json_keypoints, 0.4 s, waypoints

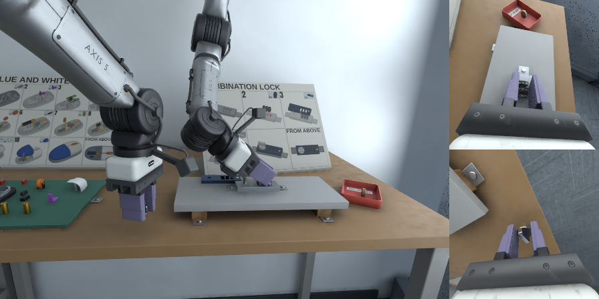R 115 -155 48, 0 0 -100, 40 -92 0, 25. L 233 94 71, 62 54 -57, 66 -75 0, 20. Base. Camera 480 -409 275, -56 78 -26, 81 59 3
{"right": {"points": [115.1, -155.8, 168.3, 106.0, -134.6, 48.4, 124.2, -176.2, 48.2]}, "left": {"points": [159.0, 29.5, 139.5, 246.1, 79.1, 70.5, 219.6, 109.5, 70.7]}, "base": [0.0, 0.0, 0.000]}

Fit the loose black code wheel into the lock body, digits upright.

{"right": {"points": [115.3, -155.9, 168.6, 111.3, -146.3, 48.6, 119.3, -164.6, 48.5]}, "left": {"points": [158.9, 29.6, 138.4, 249.3, 75.3, 69.4, 216.3, 113.3, 69.6]}, "base": [-0.1, 0.0, 0.000]}
